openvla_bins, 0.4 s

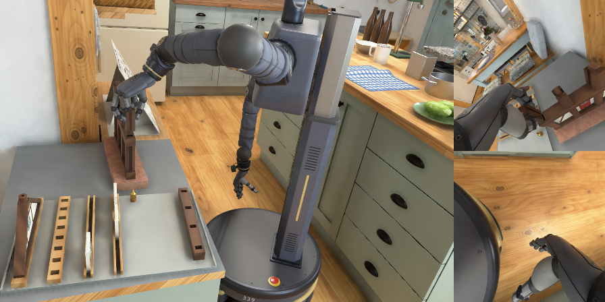R 102 217 1974, 50 85 12, -68 31 67, 96, tips 15 -12 123, 21 106 124, 4 106 125, -13 107 122, -28 104 102. L -275 -100 1111, -12 88 47, 92 -8 38, 20, tips 15 -29 124, 23 -65 125, 6 -65 125, -10 -43 56, -22 -42 51. Base. Camera 1413, 12 -87 -48

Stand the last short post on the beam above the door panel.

128 128 128 128 128 128 255 128 128 128 128 128 128 128 128 128 128 128 128 128 128 128 126 133 131 127 130 130 15 128 128 128 128 128 128 128 128 128 128 128 128 128 128 128 128 128 128
